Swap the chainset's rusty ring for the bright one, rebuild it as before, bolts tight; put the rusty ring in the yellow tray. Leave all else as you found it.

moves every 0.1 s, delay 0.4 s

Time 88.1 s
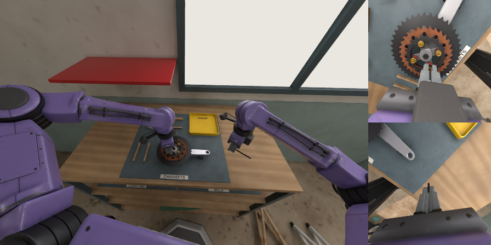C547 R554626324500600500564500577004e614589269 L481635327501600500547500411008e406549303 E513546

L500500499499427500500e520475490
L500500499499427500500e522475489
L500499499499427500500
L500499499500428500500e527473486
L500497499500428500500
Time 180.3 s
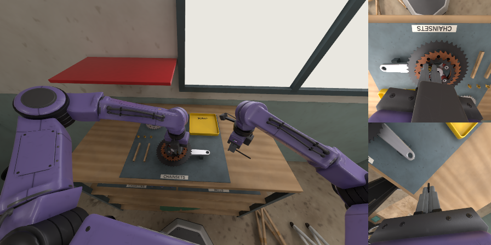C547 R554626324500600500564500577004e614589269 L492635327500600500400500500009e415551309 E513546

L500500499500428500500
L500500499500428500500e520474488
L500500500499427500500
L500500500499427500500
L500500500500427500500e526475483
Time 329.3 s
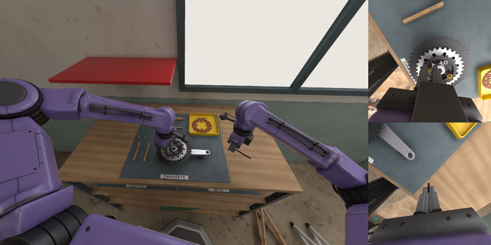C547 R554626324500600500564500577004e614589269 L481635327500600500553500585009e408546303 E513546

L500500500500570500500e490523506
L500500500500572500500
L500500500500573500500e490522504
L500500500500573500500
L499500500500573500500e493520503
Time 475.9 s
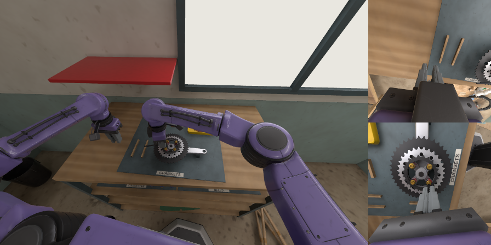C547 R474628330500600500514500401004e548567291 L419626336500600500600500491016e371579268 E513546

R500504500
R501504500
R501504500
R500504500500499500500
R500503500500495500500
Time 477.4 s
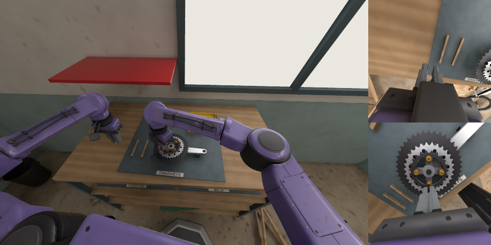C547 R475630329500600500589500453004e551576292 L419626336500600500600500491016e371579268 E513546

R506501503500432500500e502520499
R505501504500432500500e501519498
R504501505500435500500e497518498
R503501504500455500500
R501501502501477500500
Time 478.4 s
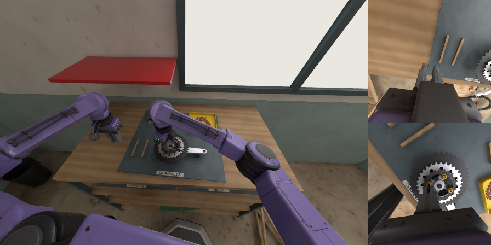C547 R479630330500600501537500593004e552590292 L419626336500600500600500491016e371579268 E513546

R500491500
R501491500500505500500
R503494500500524500500e504491501
R505497500500546500500e507486502
R506498499500561500500e509484502
R507498498499566500500e510480502
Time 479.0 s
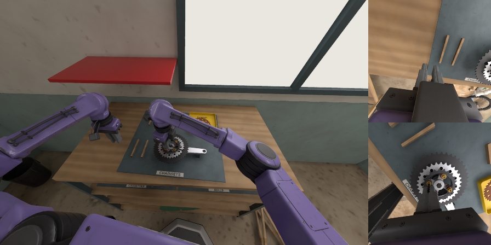C547 R479628330500600501538500593004e553588292 L419626336500600500600500491016e371579268 E513546

R508498498499567501500e513477501
R508498498500568500500e512478500
R508499498500568500500e509478500
R507499498500568500500e507477499
R507500499500568500500e507477498
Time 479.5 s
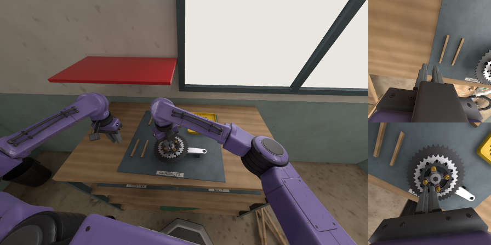C547 R481626330500600500591500541004e557580293 L419626336500600500600500491016e371579268 E513546

R506501499499567501500e505478498
R504504499499562501500e504481497
R503505499500552500500e501484497
R502504499500534500500
hold
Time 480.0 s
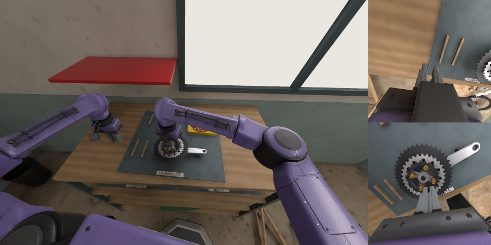C547 R484626329500600501581500441004e560570292 L419626336500600500600500491016e371579268 E513546

hold
hold
hold
hold
R500500500
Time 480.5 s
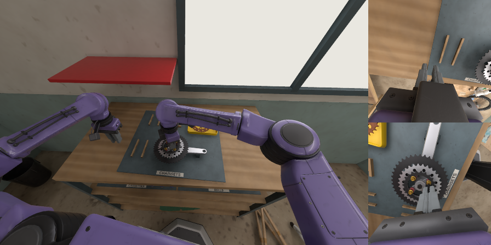C547 R485628329500600500534501406004e561566291 L419626336500600500600500491016e371579268 E513546

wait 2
R500501500
R500502501
R500503501
R500504500
R500504500
R501504499
R501504500500496500500
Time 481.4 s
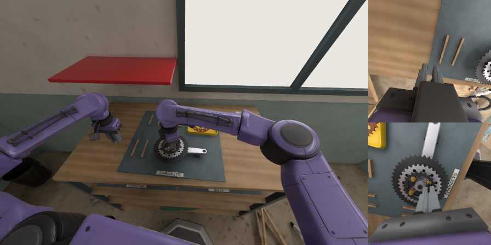C547 R485628329500600500534500406004e561566292 L419626336500600500600500491016e371579268 E513546

R501502499500488500500
R502501498500470500500e504511502
R503501497500453500500
R504501497500442500500e507523503
R505501497500437500500e506524503
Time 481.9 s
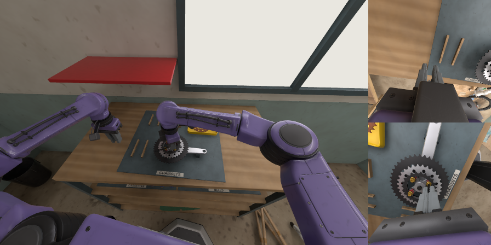C547 R485630329500600500539500408004e561567292 L419626336500600500600500491016e371579268 E513546

R505501498500436500500e508524501
R506501499500436500500e506522501
R506501500500436500500e505522500
R506501501500436500500e502524500
R506501502500437500500e502524499
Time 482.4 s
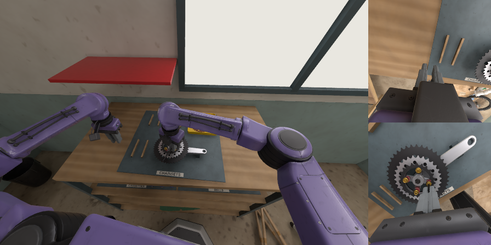C547 R487630327500600500595500467004e564576293 L419626336500600500600500491016e371579268 E513546

R505501503500437500500e499522499
R504501504501437500500e499522498
R504501505501440500500e497521498
R502501504501458500500
R501501502500479500500
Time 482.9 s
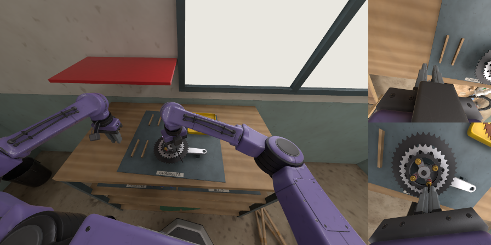C547 R489630328500600500580500560004e565585292 L419626336500600500600500491016e371579268 E513546

hold
hold
hold
R500498500
R500495500
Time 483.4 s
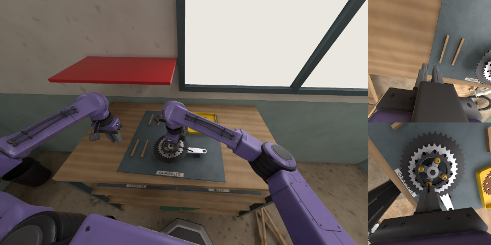C547 R490630329499600500535500594004e564591292 L419626336500600500600500491016e371579268 E513546

R500491500
R501491501
R504496505500506500500
R507503509500511500500
R507508508500511500500
R504510505
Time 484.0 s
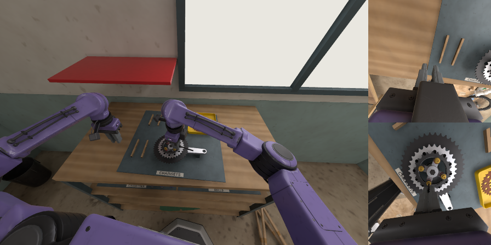C547 R490627329500600500535500594004e564589292 L419626336500600500600500491016e371579268 E513546

R501510501
R501509500e500508499
R501506499e501506499
R502503499e501506499
Re502503499
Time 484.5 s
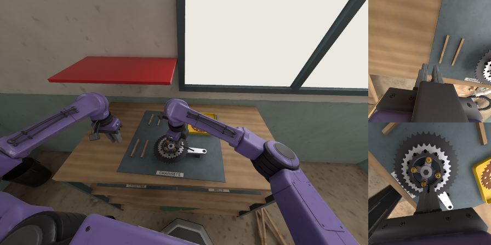C547 R492630332500600500545500589004e565589292 L419626336500600500600500491016e371579268 E513546

R502500499
R502500499
hold
hold
R501500499
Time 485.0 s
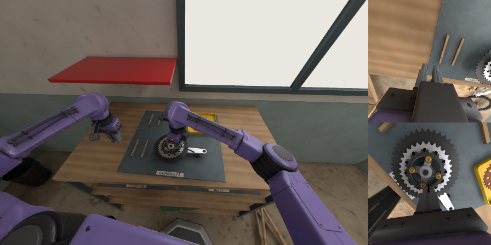C547 R493632331500600500545500589004e565592292 L419626336500600500600500491016e371579268 E513546

hold
hold
hold
hold
hold
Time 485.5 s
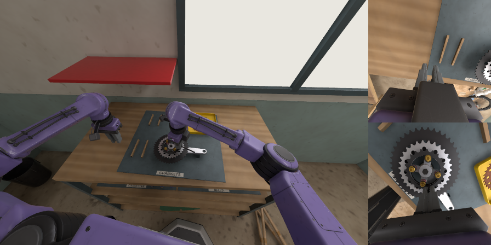C547 R493632331500600500545500589004e566592292 L419626336500600500600500491016e371579268 E513546

R499499500
R498499501
R497497501
R498495501
R499492501
R500491500
R500490500
R500491499500499500500
R497493496500496500500
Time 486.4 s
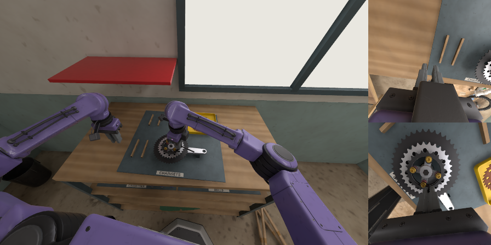C547 R492631331500600500545500589004e565590292 L419626336500600500600500491016e371579268 E513546

R495495492500493500500
R494499492500492500500
R495502494500493500500
R497503497
R499502498500498500500
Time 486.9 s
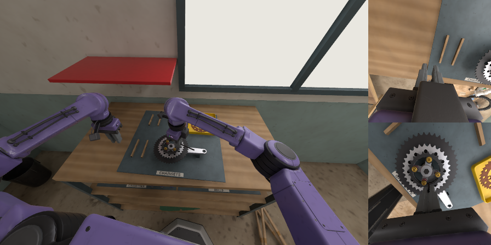C547 R492627331500600500543500590004e565588292 L419626336500600500600500491016e371579268 E513546

hold
hold
hold
hold
hold
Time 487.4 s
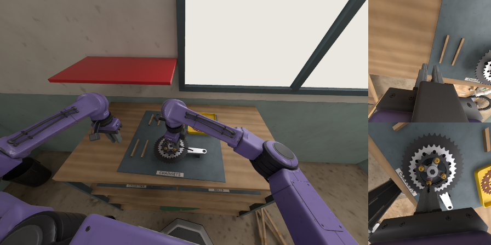C547 R490628329500600500536500593004e564589292 L419626336500600500600500491016e371579268 E513546

R500501501
R500502501
R500504500
R500504500
R500504500
R500504500500501500500
R500504500500505500500e498504500
R500502499500512500500e500501500
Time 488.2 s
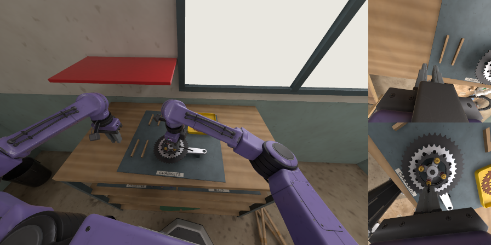C547 R490629329500600500536500593004e564589292 L419626336500600500600500491016e371579268 E513546

R498501498500531500500
R497501496500551500500e502484502
R496501496500564500500e501481502
R495501497500568500500e499478502
R494501498499569500500e498477502
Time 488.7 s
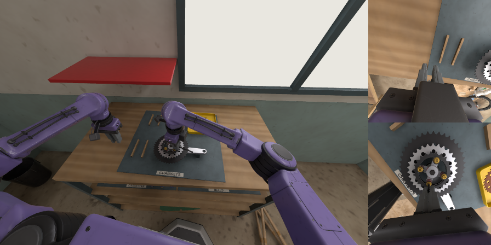C547 R490630329500600500544500590004e564589292 L419626336500600500600500491016e371579268 E513546

R494501499500570501500e496476501
R494501501500570501500e495476500
R494501502500569500500e493476499
R495501503499569500500e491479499
R495501504500569500500e491478498
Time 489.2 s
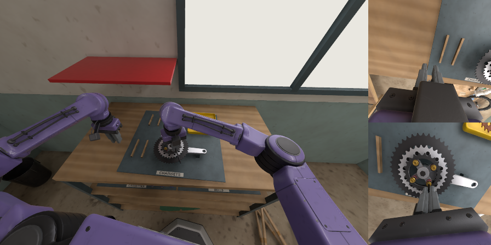C547 R488630328500600500597500524004e564581293 L419626336500600500600500491016e371579268 E513546

R496501505500569500500e491478497
R497501505500569500500e492478496
R499501506500569501500e492479496
R500501506500569500500e492479495
R501501506500569500500e492481495
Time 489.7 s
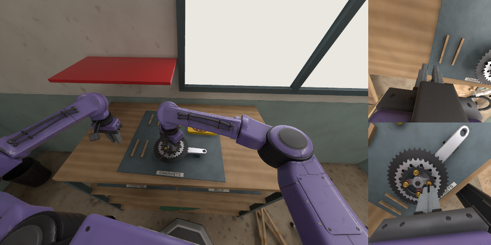C547 R486630328500600500559500419004e561569292 L419626336500600500600500491016e371579268 E513546

R502501506500569500500e492480494
R504501505500569500500e492479493
R504501504500570500500e492478492
R505501503500570500500e492479492
R506501502500569500500e491479491
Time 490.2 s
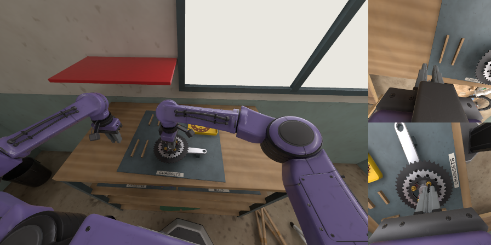C547 R485630331500600500457500410004e557560290 L419626336500600500600500491016e371579268 E513546

R506501500500569500500e491479490
R506501499500569500500e489477488
R505501498500569499500e487478487
R505501497500565499500e486480487
R503501498500545500500
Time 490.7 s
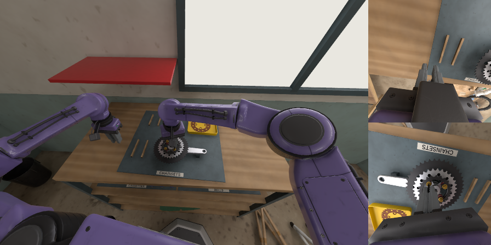C547 R487630333499600500400499495004e553550286 L419626336500600500600500491016e371579268 E513546

R501501499500523500500
hold
R500501500
hold
hold
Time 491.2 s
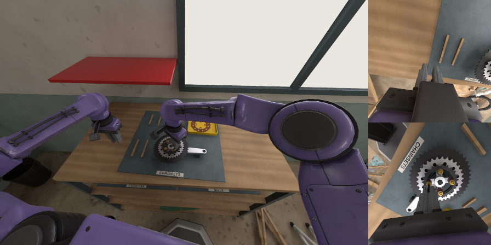C547 R490630332500600500435499576004e549543282 L419626336500600500600500491016e371579268 E513546

R500498500
R500494500
R500491500
R500491500500496500500
R500494499500477500500
R500497498500456500500e513510508
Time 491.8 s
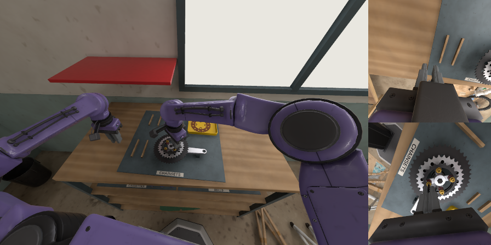C547 R490629331500600500437500578004e549542281 L419626336500600500600500491016e371579268 E513546

R499499498500442500500
R500500498500438500500e517518512
R500500498500437500500
R499499497500436500500e515520511
R499499497500436500500
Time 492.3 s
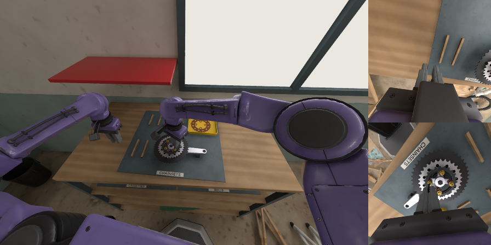C547 R490627331500600500410500544004e553544283 L419626336500600500600500491016e371579268 E513546

R499500497500436500500e514521509
R500500497501436500500
R500500497501436500500e511521508
R500499497501436499500
R499500497500437499500e507524507
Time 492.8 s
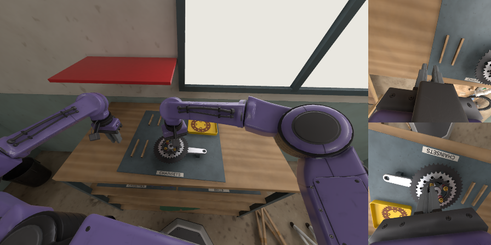C547 R489627330500600500414499450004e559552287 L419626336500600500600500491016e371579268 E513546

R499500498500436499500
R499500498500436500500e506525506
R500500498500436500500
R500500497500436500500e504524504
R499500497500436500500
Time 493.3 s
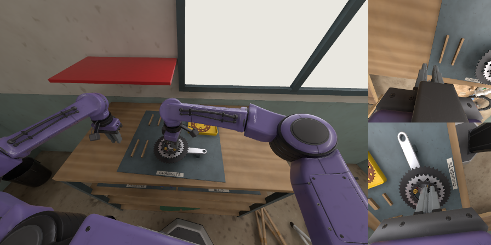C547 R489627329500600500495500400004e563562291 L419626336500600500600500491016e371579268 E513546

R499501498500436500500e501525503
R499501498500436500500
R500502498500437500500e502524501
R500503499501443500500
R500504499500452500500
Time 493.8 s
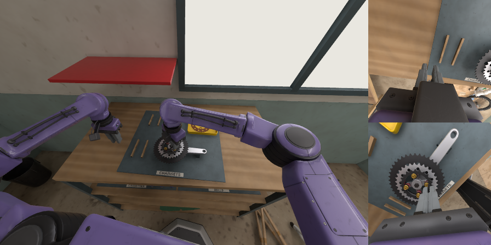C547 R488627328500600500581500441004e565572292 L419626336500600500600500491016e371579268 E513546

R500503500500469500500
R500502499500485500500e499510500
hold
hold
hold
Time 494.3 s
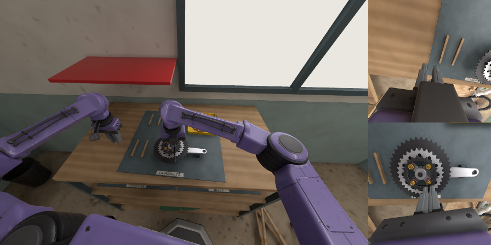C547 R488628327500600500598500518004e565580293 L419626336500600500600500491016e371579268 E513546

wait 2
R500501501
hold
R500503501
R500503500
R500504500
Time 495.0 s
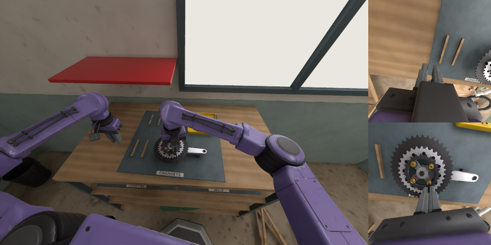C547 R488628327500600500598500522004e565582293 L419626336500600500600500491016e371579268 E513546

R500504500
R500504500500504500500
R499503500500512500500
R497501501500531500500
R496501501500550500500e497483500
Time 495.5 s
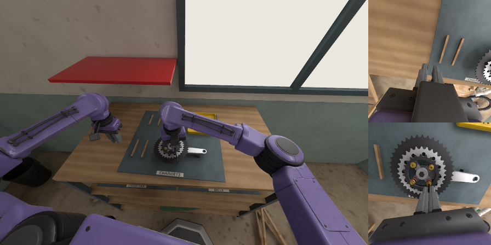C547 R488629327500600500598500522004e564583293 L419626336500600500600500491016e371579268 E513546

R495501502500563500500e495482500
R495501503500567500500e495480499
R495501504500568501500e494478499
R496501505501568500500e493478498
R497501506500568500500e493479497
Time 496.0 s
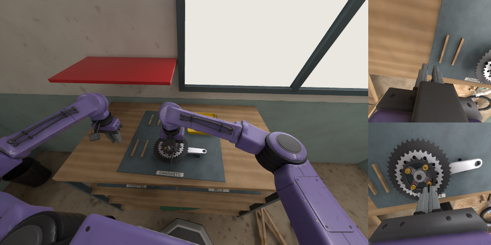C547 R487630328500600500595500469004e563577293 L419626336500600500600500491016e371579268 E513546

R498501506500568500500e492479497
R499501506500567500500e493479496
R500501506501567500500e493480496
R502501506500568500500e493480495
R503501506500568500500e493479494
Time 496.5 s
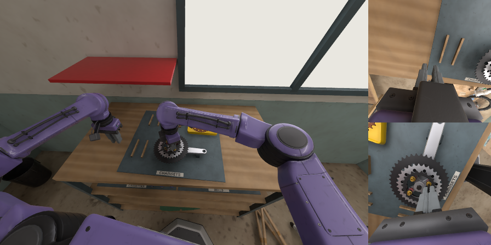C547 R485630329500600500520500402004e560568292 L419626336500600500600500491016e371579268 E513546

R504501505500568500500e493480494
R505501504500568500500e493479493
R505501503500568500500e493479492
R506501502500567500500e492478491
R506501501500567500500e491478490
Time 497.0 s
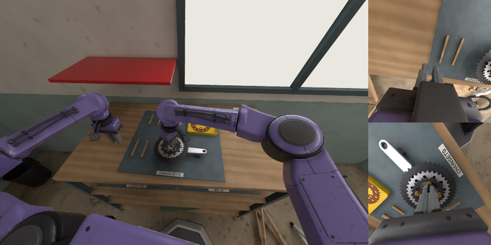C547 R486630332500600500425500433004e557559290 L419626336500600500600500491016e371579268 E513546

R506501500500567499500e490478489
R505501498500568499500e488478488
R505501497500568499500e487479487
R504501496500568500500e485479486
R503501496500564500500e485481486
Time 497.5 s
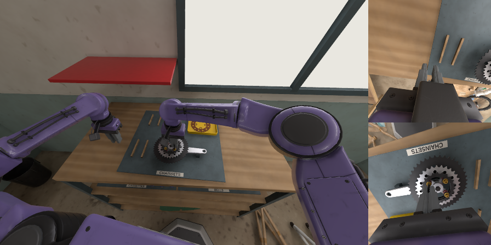C547 R488630333499600500405499531004e553549286 L419626336500600500600500491016e371579268 E513546

R502501497500544500500
R501501499500522499500
hold
hold
hold
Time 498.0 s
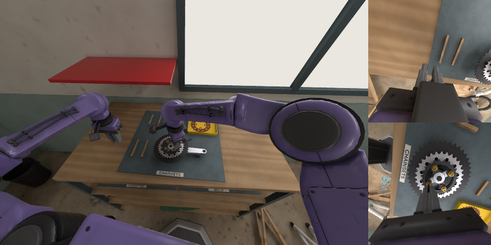C547 R490630331499600500472500596004e548541280 L419626336500600500600500491016e371579268 E513546

R500497501
R500494501
R500491501
R500491501501496501500
R498493499500477501500
R497496499500455500500e513511509
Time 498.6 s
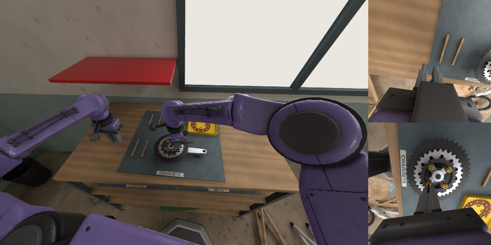C547 R490630331500600500478500598004e547540279 L419626336500600500600500491016e371579268 E513546

R496499499500440499500e515517513
R496500500500435500500e516519514
R495499500500434500500e514520513
R495499500500434500500e512521512
R495499500500434500500e510521511
